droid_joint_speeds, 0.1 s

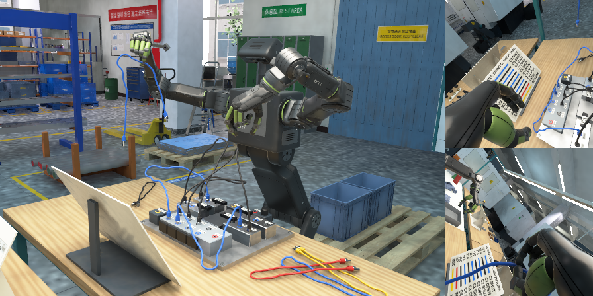R joints 104 55 -56 88 116 -61 -23, 510 -183 570, 46 45 -77, 32 72 61, 0, tips 17 34 107, 20 50 108, 7 45 63, -10 43 56, -22 42 51. L joints 120 53 -103 53 130 -86 -31, 542 369 407, -15 -18 -97, -77 63 0, 33, tips 15 -23 125, 23 -71 126, 7 -71 125, -10 -41 66, -22 -39 59. Torso joints 453. Base. Camera 1359 1123 612, -68 -70 -23, -72 69 3

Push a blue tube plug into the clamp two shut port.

[0.02, -0.22, 0.09, -0.24, 0.10, -0.02, -0.15, 1.00, 0.000, 0.000, 0.000, 0.000, 0.000, 0.000, 0.000, 0.000, 0.000, 0.000, 0.000, 0.000, 0.000, 0.000, 0.000, 0.00, 0.00, 0.00, 0.01, 0.00, 0.00, 0.00, 0.65, 0.000, 0.000, 0.000, 0.000, 0.000, 0.000, 0.000, 0.000, 0.000, 0.000, 0.000, 0.000, 0.000, 0.000, 0.000, 0.000, 0.000, 0.000, 0.00]
